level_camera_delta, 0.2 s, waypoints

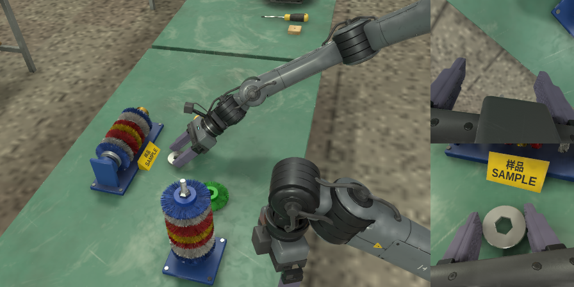R -162 829 869, -78 60 -18, -22 0 98, 56. L 61 661 391, -12 99 -3, -23 0 97, 94. Base. Camera 850, -4 67 74, 100 6 0

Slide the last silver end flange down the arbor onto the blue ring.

R500450480500500500490 L500500500 B500500500
